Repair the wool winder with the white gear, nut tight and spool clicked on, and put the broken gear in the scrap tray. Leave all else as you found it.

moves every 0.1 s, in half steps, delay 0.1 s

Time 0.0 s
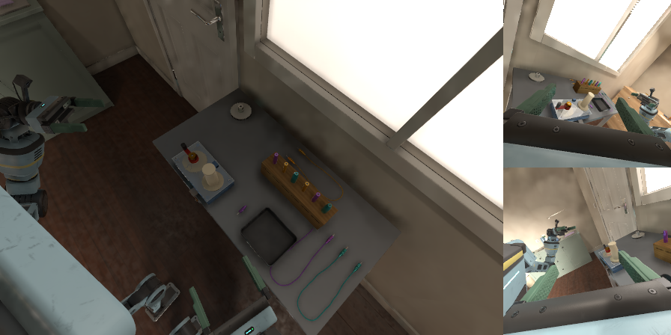C564 R485632254450506586585519548110e507693165 L395624352600507504506469405110e320682306

hold
B503502500
B509509500
B517517500
B525524500
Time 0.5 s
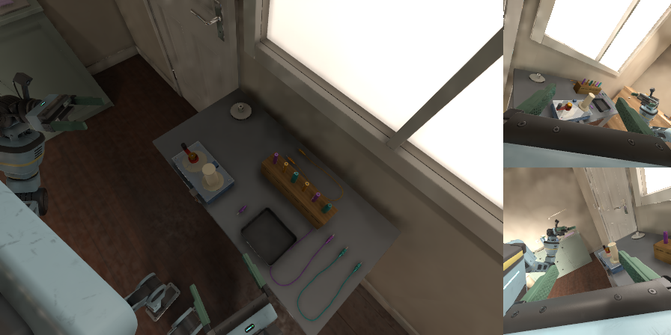C564 R485632258450506586585519548110e507693170 L395624356600507504506469405110e320682311

B530529500
B532531500
B530530500
B526526500
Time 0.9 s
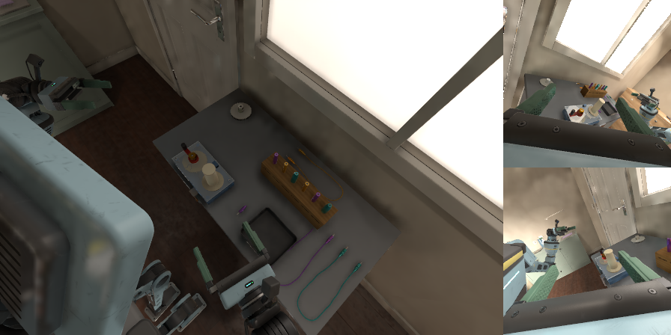C564 R485632277450507586585520548110e507693189 L395625375600507504506469405110e320682329

B520519500
B511510500
hold
hold
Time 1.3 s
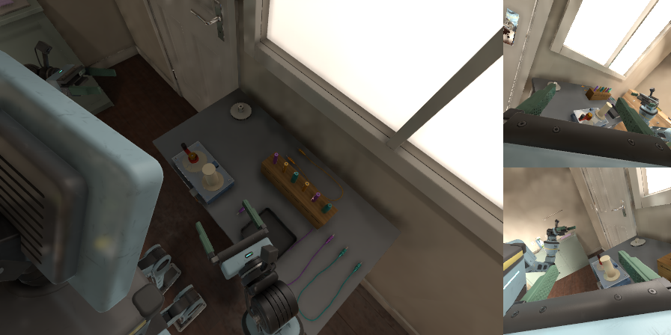C564 R485632286450507586585520548110e507693197 L395625383600507504506469405110e320682337

hold
hold
hold
hold
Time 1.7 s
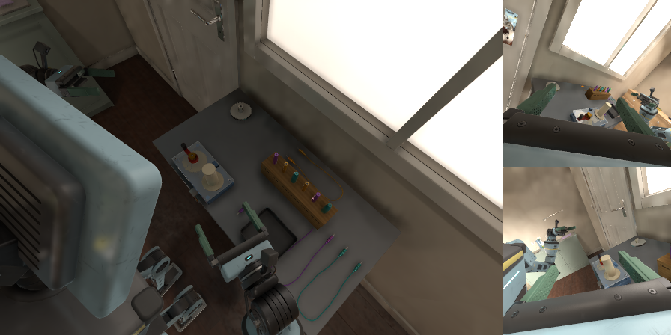C564 R485632285450507586585519548110e507693196 L395624382600507504506469405110e320682336

hold
R497506510496500498500
R493514522492502495491
R485528541481506489500
R478542558469510482487
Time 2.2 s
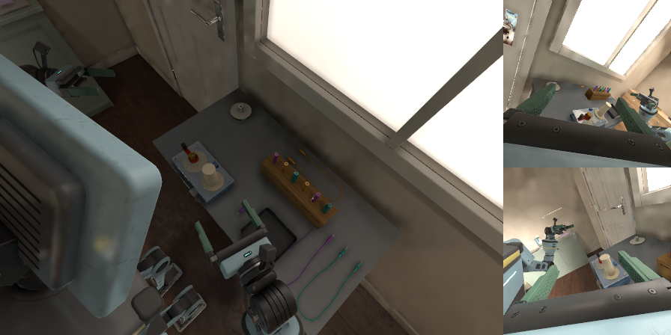C564 R484634288451512586586519547101e510691199 L395624382600507504506469405110e320682336

R473554570456514475500
R473560576448518469489
R475560578446522468500e535426628
R477558576446524466493e513426637
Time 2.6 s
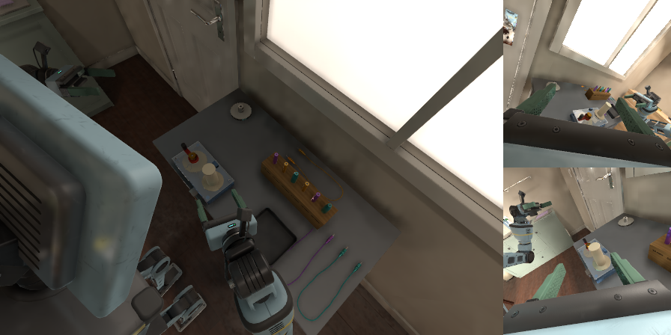C564 R478645303466548581594515531079e519677219 L395624382600507504506469405110e320682336

R477552570454522469500
R480544561466518474500
R485532545479512483500
R490518529487506491500
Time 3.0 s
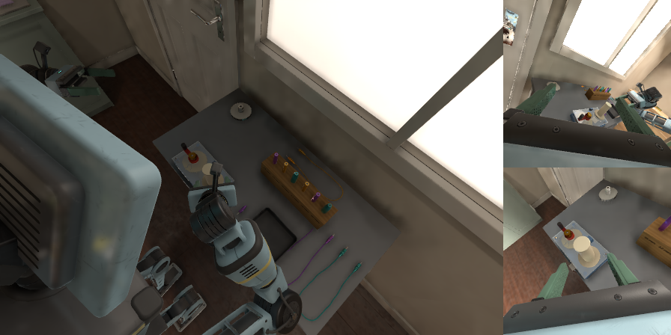C564 R473656318489575565599502514072e517667240 L395624382600507504506469405110e320682336

R495508512
R498502502500500498497
R500500500500500500497
hold
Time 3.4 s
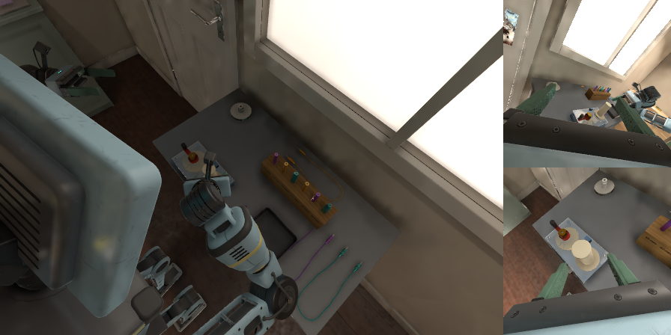C564 R472657320493578563599499512069e516666243 L395624382600507504506469405110e320682336

hold
hold
R494506504
R491514513
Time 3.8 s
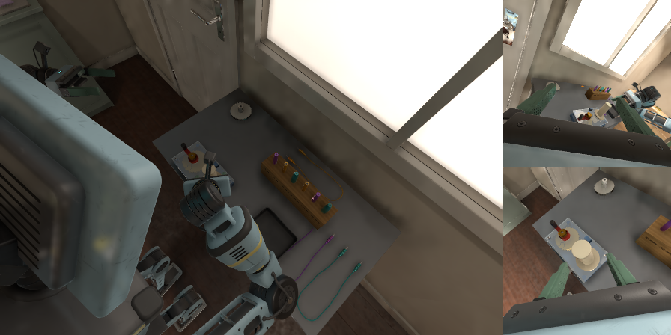C564 R472658321492578562599500512069e515666243 L395624382600507504506469405110e320682336

R488528525
R486540533
R490542535
R494538532502500500491
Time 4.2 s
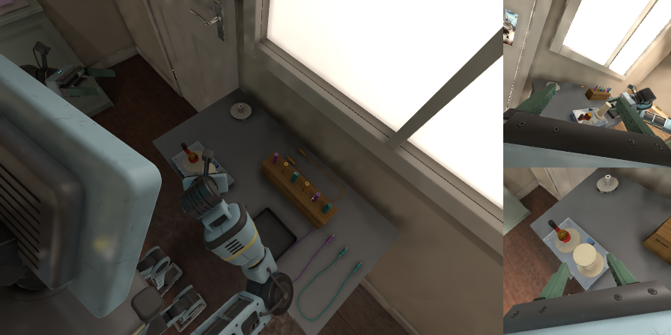C564 R469665327492578562599500512069e512669244 L395624382600507504506469405110e320682336

R496532526
R497528522500500500495
R497522518
R499518514
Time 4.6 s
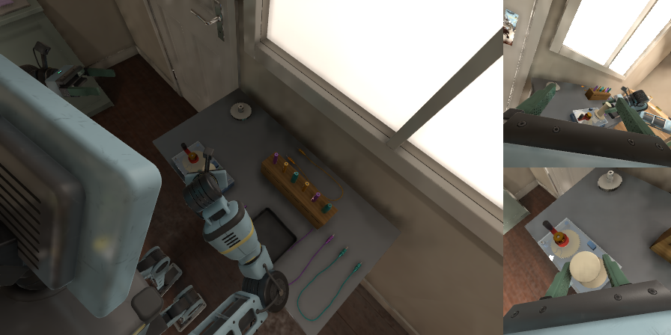C564 R468671332492578562599500512056e510671245 L395624382600507504506469405110e320682336

R498510506
hold
R500500500
R500500500500500500460
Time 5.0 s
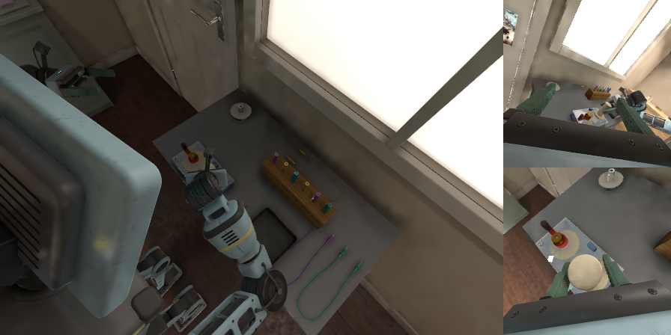C564 R468673333492578562599500512056e510672245 L395624382600507504506469405110e320682336

R500500500500500500460
R500500500500500500460
R500500500500500500490
R500500500500500500490
R500500500500500500490
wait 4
R500492500
R500484500
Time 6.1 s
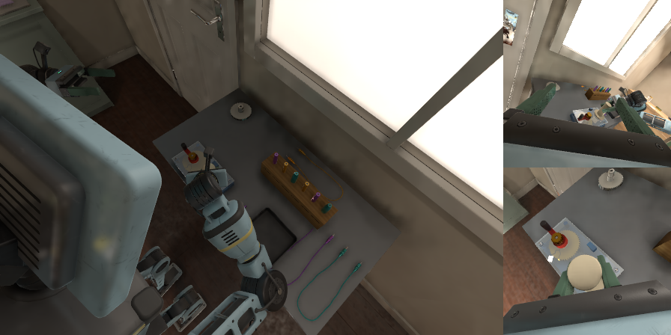C564 R468673333492578562599500513039e510672245 L395624382600507504506469405110e320682336

R500474500
R500464500
R500476500
R500476500
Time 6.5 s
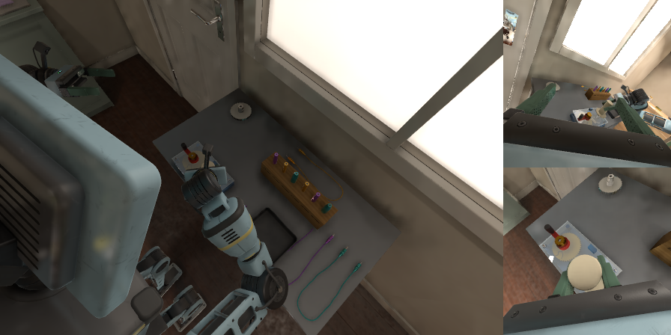C564 R468667333492578563599500513039e510669247 L395624382600507504506469405110e320682336

R500470500
R500464500
R500464500
R500470500
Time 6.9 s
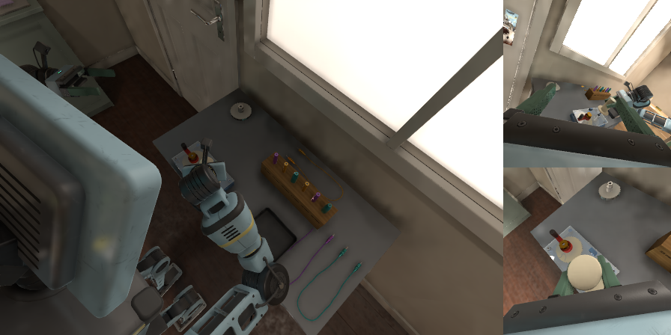C564 R468660333492578562599500513039e511665250 L395624382600507504506469405110e320682336

R500482500
hold
hold
hold
R511500507500502500500
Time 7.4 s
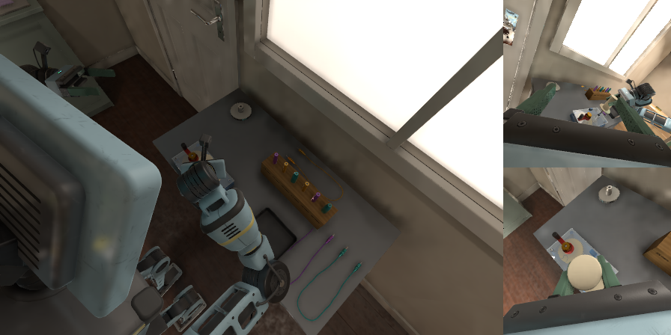C564 R468658333492578562599500513039e511663251 L395624382600507504506469405110e320682336

R523500517
R542498531500504500500
R559502544500508500500
R570514553500510500500
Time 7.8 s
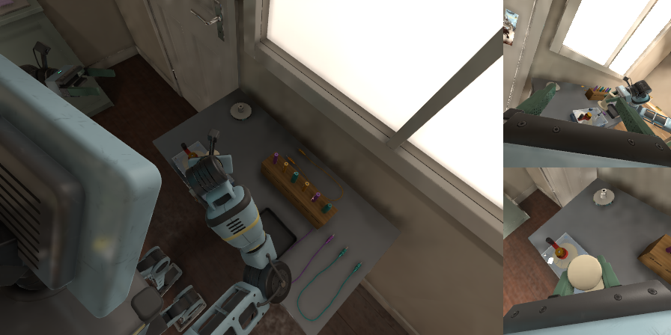C564 R477658339494578562600500509039e512661251 L395624382600507504506469405110e320682336

R574528557502512500500
R567550550502512500500
R555570538502510498500
R538584528502506498500
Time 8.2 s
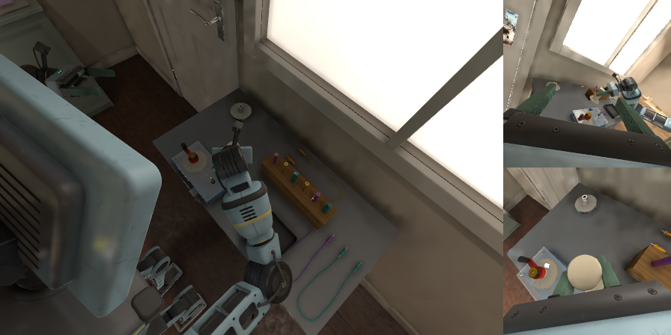C564 R491668350499578563600500501039e512663250 L395624382600507504506469405110e320682336

R525586516500504500500
R513570507
R504550502
R500534500
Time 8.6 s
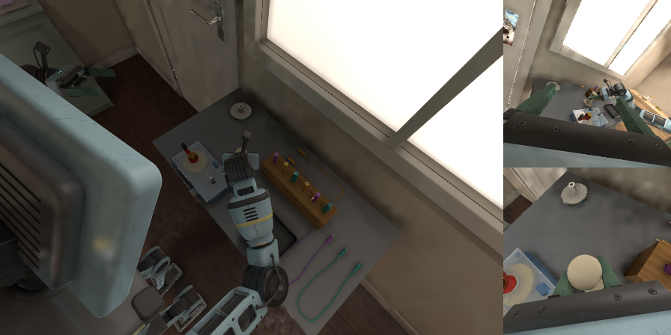C564 R494683352500578563600500500039e510669247 L395624382600507504506469405110e320682336

R498522500
R498512500
hold
hold
R500504500e494508500
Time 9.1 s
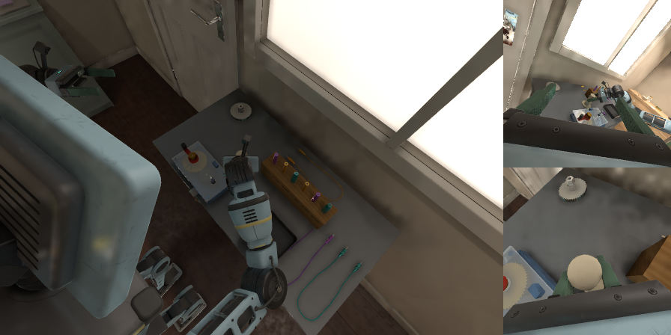C564 R494685352500578563600500500039e510670247 L395624382600507504506469405110e320682336

R500502500500500500517
R500500500
hold
hold
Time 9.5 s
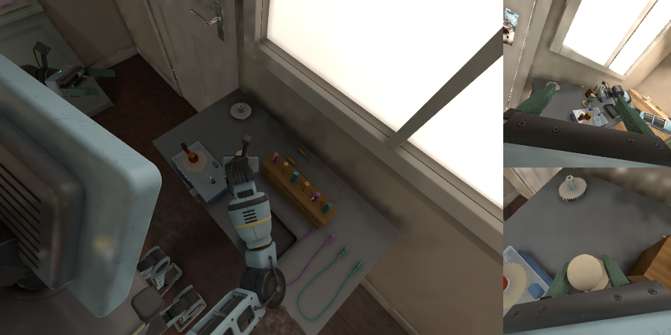C564 R494685352500578563600500500056e509671247 L395624382600507504506469405110e320682336

R500498498 L502500500
R499490492 L508506495506500504500
R501478482 L517512491517502509494
R500458466 L533524482531504516500
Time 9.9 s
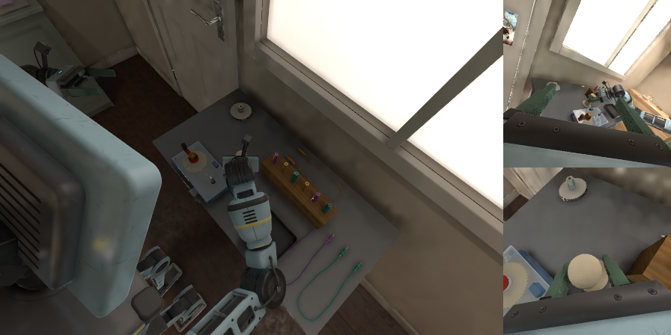C564 R494684351500578563600500500056e510671246 L396625382600509504507472404110e320682337

R499442450 L544532475546508523489
R502438434498504500500 L548536473554512528500
R503442420496506500500 L546536475558516532495
R504454408496508500500 L542534475560518532500
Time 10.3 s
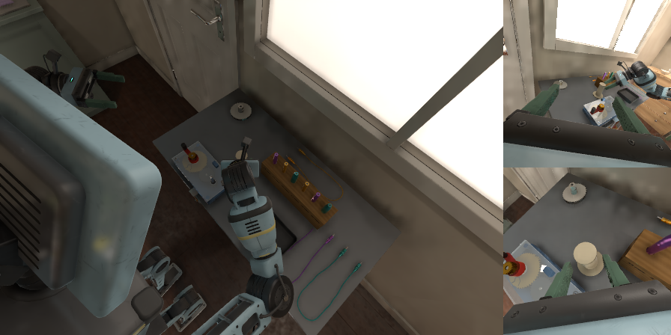C564 R494672339502578563600500498056e516668240 L405632377597525504502507400094e319678340

R507466397496512500500 L541532477560522532495
R509478393494514500500 L537532478558526532500
R511484393494514500500 L535530480554530532495
R509488397494512502500e535482429 L533528480552532531500
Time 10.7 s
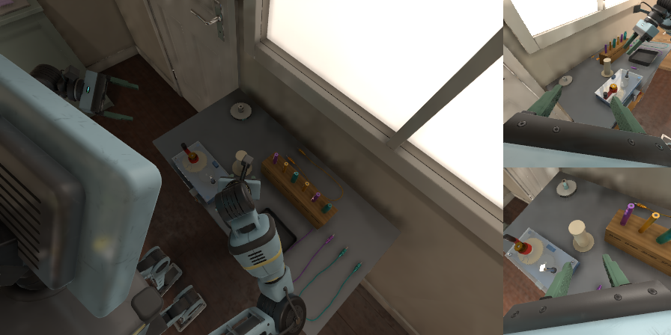C564 R496665317507579560599499489056e522668228 L414639372588547503479547414084e317667346

R508490407496508502500e535474429 L533528480552536531495
R506490433496506500500e529472448 L531526482550538529500
R503494460e522472462 L529524484544538529494e512428537
R503496482e515478477 L525524484540538527500e543470537
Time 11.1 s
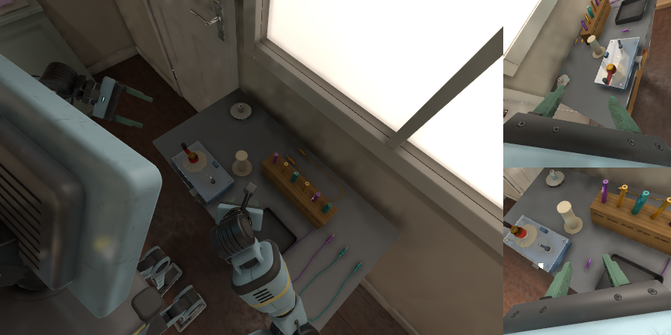C564 R498662300510581558599499483056e529662216 L421645368576565503447565446073e317651354

L527524484538540528500e567504540
L529524482538544528495e579512539
R500500500 L529524480538548530500
L531524480536552530495
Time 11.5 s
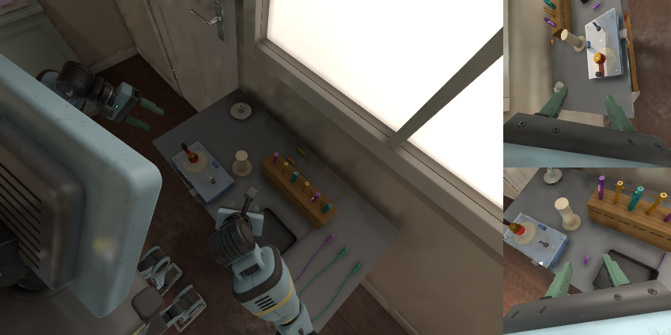C564 R498662299510581558599499483056e529661215 L426650365561579502422561485068e332652362

L531524480532554530500
L531526480530556530495e580488523
L531526480528558530500e566466522
L533526478524560530495e558448522
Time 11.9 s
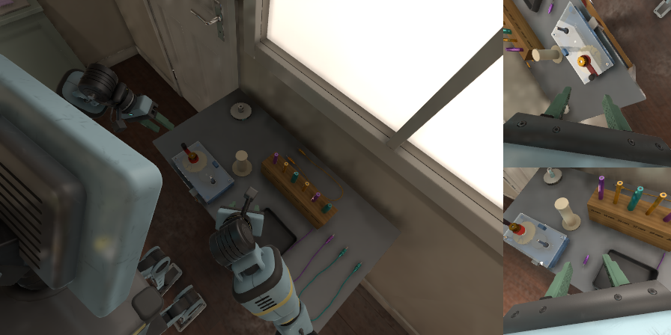C564 R498662299510581558599499483056e529661215 L433656361542591501414540532058e349650368

L533526478520560531500e563448518
L535528478516562531495e565450514
L536530476514562531500e569448509
L540532475510560529495e571446505
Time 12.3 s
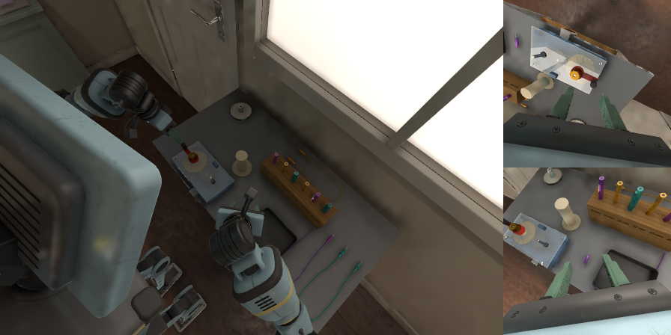C564 R498662299510581558599499483056e529661215 L440661356520598500432514572048e363638371

L544532473506556526500e576456499
L539526477503546522500e564464496
L527520482501532514500e544470495
L513510491501516508500e522478497
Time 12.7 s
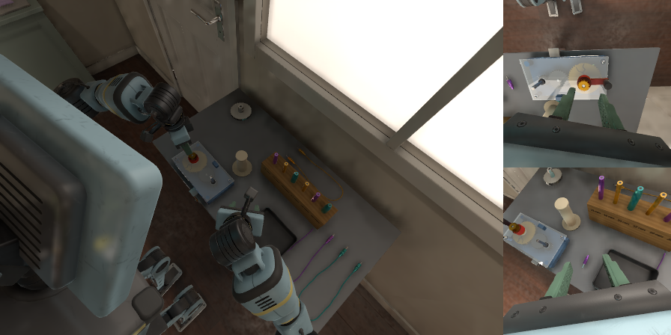C564 R498662299510581558599500483056e529661215 L449667351502600500462501592043e376630370

L506504496
hold
hold
hold
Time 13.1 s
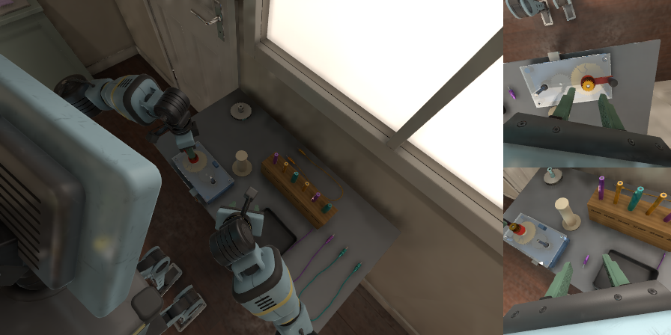C564 R498662299510581558599500483056e529661215 L450668350500600500466500594043e378629370

L498506500500510498500
L498514500500522500500
L498526502500538500500
L498534502498550500500
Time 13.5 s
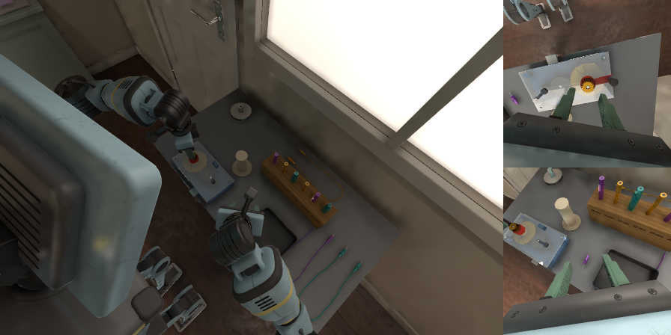C564 R498662299510581558599500483056e529661215 L450671350500600500481500598043e377630370

L496534502498546500500
L498532500500534500500
L498530500500518500500
L498526500500506500460
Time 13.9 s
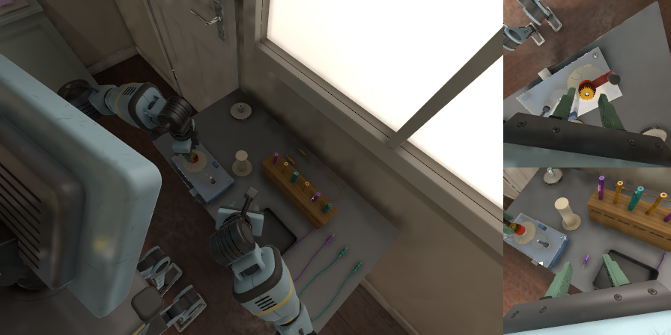C564 R498662299510581558599500483056e529661215 L449678351500600500507500600043e376634370

L500516500500500500460
L500506500500500500464
hold
hold
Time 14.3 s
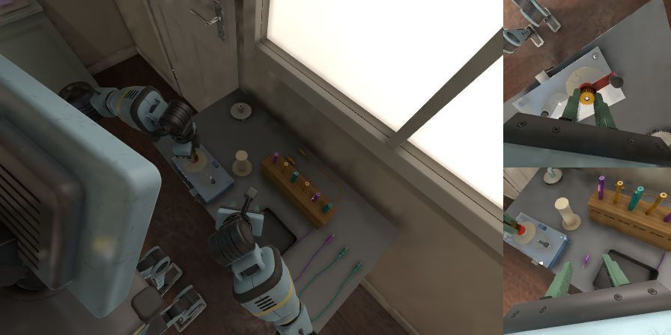C564 R498662299510581558599500483056e529661215 L449680351500600500507500600025e376635370

hold
L502502500502454500500
L502500500502410500500
L502500500500390500500e500500500
L500500500500388500500
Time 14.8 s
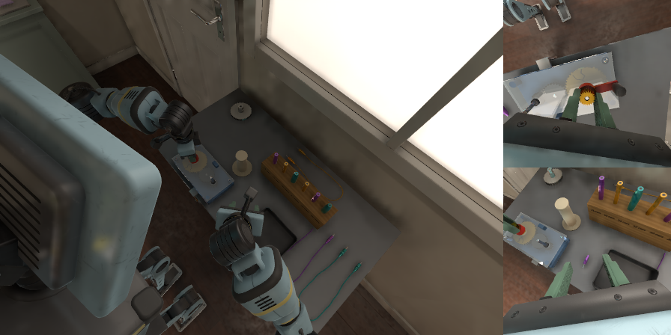C564 R498662299510581558599500483056e529661215 L449680351500600500457500591025e376635370

L500500500502386500500
L500500502502388500500
L500500502500390500500e500496500
L500500502502390500500
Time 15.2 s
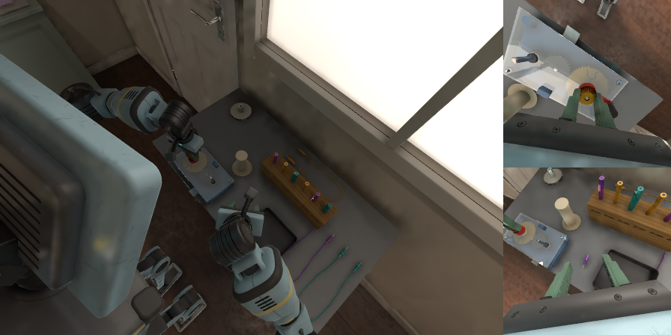C564 R498662299510581558599500483056e529661215 L449680351500600499405501530025e376636370

L500500502502390502500
L500500502500390502500
L500500502500390502500
L500500502500390502500
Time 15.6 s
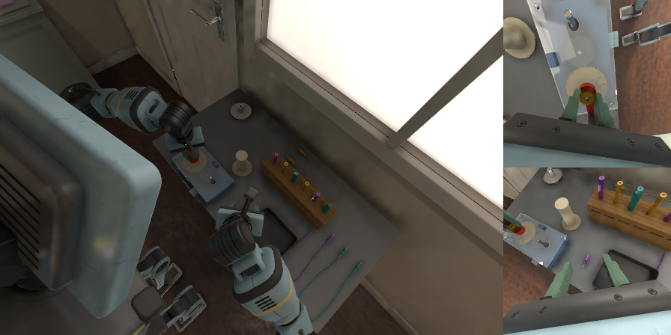C564 R498662299510581558599500483056e529661215 L449680351501600500412500452025e376636370

L500500502500388502500e502496500
L498500502500388502500
L498500500500390502500
L498500500500390502500
